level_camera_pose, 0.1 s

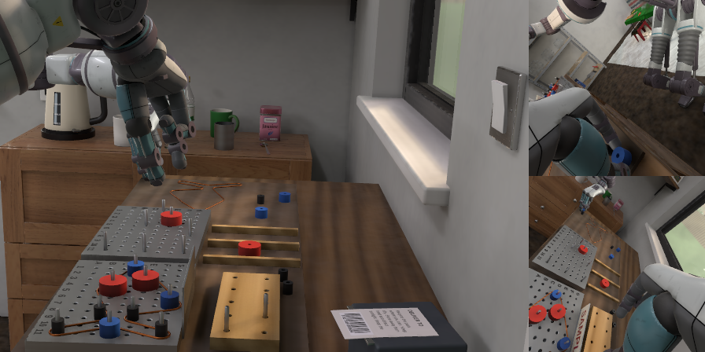R -118 220 893, 21 98 -2, 27 -4 96, 32, tips 21 22 153, 21 95 155, 8 54 92. L -258 430 1657, 17 98 -11, 38 4 93, 11, tips 22 -35 153, 23 -78 155, 9 -54 93. Camera 463, 1 25 97, 100 -4 0
R471555473521598498527496596032t500500500i500500500m500500500 L436608664517598489538504593011t500500500i500500500m500500500

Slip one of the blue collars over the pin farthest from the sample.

L436604663517598489538504593000t500493498i501506498m500501496
